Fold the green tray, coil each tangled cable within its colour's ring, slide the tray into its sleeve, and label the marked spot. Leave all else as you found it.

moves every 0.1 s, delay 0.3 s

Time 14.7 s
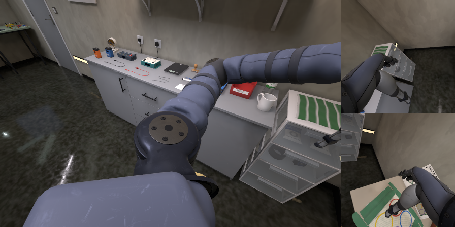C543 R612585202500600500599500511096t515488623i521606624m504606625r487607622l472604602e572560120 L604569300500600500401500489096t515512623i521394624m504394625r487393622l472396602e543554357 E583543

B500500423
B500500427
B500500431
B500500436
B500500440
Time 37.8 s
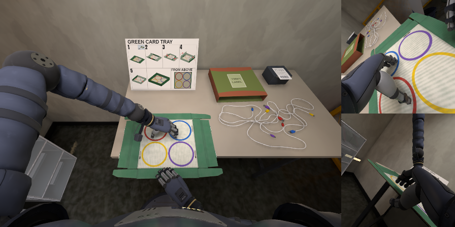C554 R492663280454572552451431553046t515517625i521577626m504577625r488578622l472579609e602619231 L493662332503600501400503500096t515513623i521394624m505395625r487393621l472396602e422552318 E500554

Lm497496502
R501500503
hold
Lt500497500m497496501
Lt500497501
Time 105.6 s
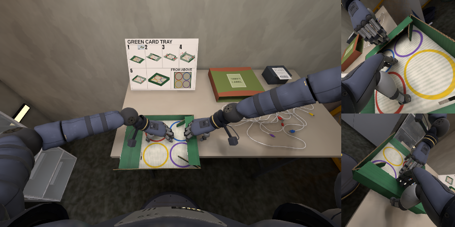C554 R530650322496600501400496500045t515519624i520584626m504574625r488575622l472577609e603543306 L487661327502600502400502499096t517509622i521395624m504393625r487393622l472397603e396591292 E500554

Ri502498501m498507503
Ri502496501 Lt500499501
Ri502495501m498508503
Ri501494500
R504515500499500497500i501493500
R505510500499500501500i500492500m499507503
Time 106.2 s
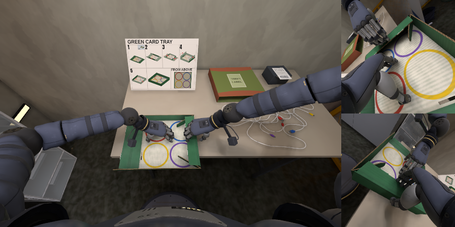C554 R530650322496600501400496500044t515519624i521582626m504574625r488575622l472577609e603544306 L487661327502600502400502499096t517509623i521395624m504393625r487393622l472397603e396591292 E500554

R507506500499500504500i500491500
R508502500499500505500i500491499
R508499501499500505500i500497499m500504501 Lm501503502
R509498501500500505500i500501500m501501500 Lt499499500
R508498501500500504500i499503500m501498499
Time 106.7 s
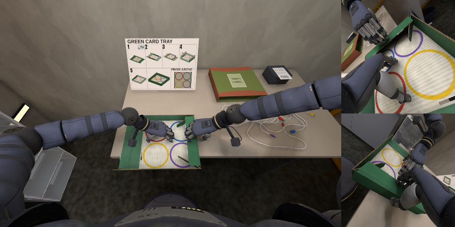C554 R531650322488599500401488500042t515519624i522573626m503580627r488575622l472577609e610548301 L487661326502600501400502499096t517509623i521395624m505394625r487393622l472397603e396591292 E500554

R506500501m501497499
Rm501496499 Lm500503502
Rm501495499 Lt498499500
Rm501495500
Rm501496500
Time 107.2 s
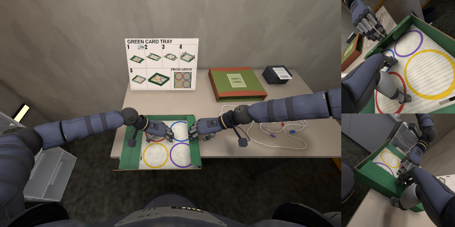C554 R534648322482598500402482500043t515519624i521574625m504580626r488575622l472577609e615551296 L487661326502600501400502499096t517509623i521395624m505394625r487393622l472397603e396591291 E500554

Rm500497500 Lt498499500
Rm500498500
Lt498498500
Ri501500500m500501500 Lm500503501
hold
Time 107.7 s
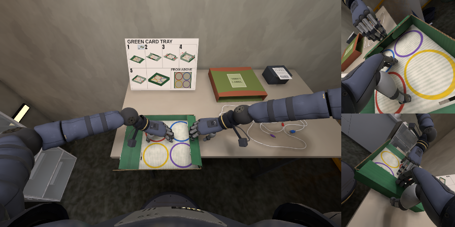C554 R534649322482598500402482500040t515519624i521575625m504574626r488575622l472577609e615551296 L487661326502600501400502499096t517509623i521395624m504394625r487393622l472397603e396591291 E500554

Lt497498501
hold
R499505501500500498500i500500501
R496509501500500495500 Lt497498500
R494513501500499492500 Lt497499500
R494515501500500487500i500498500
R496514501500500487500
R498509501500500492500
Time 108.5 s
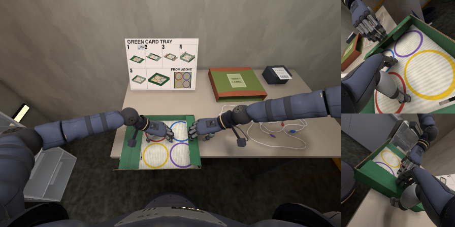C554 R533650322485599500401485500042t515519624i521576626m504575626r488575622l472577609e613550298 L487661326502600501400502499096t516509623i521395624m504394625r487393622l472397603e396591292 E500554

Rm499502501
Ri500505501
Ri500506501m499502500
Ri501506501 Lm501502502
Ri501507501
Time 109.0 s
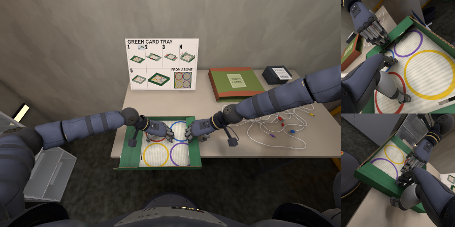C554 R531652322498600501400498500038t515519624i521571625m504574625r488575622l472577609e603543306 L488661326502600501400502499096t516509623i521395624m504394625r487393622l472397603e396591292 E500554

hold
Ri500508501m501500500
Rm501499500
Ri500507501 Lt497499500m501502502
R502506501499500498500i500503501
Ri500497500m500500502
